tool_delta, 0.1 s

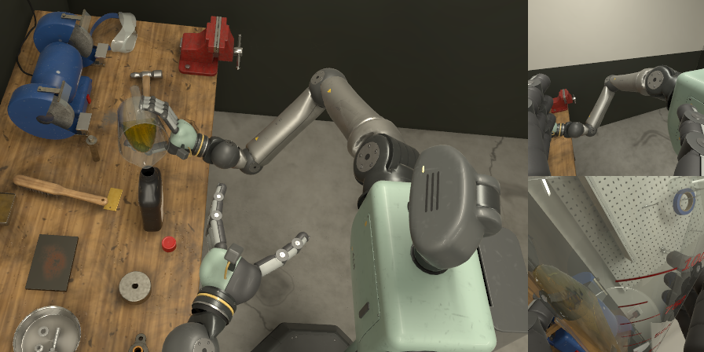R -183 1069 807, -94 -32 9, 33 -85 41, 101, tips 0 -61 145, 23 59 147, 0 58 147, -23 58 147. L 83 747 391, 40 7 92, 91 8 -40, 126, tips 0 76 145, 23 -74 147, 0 -74 147, -23 -74 147. Camera 1335, 10 84 53, 99 -12 0

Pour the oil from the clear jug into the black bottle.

R501501500500501498485t500520502i500486501m500486501r500487501 L500500500500500500500
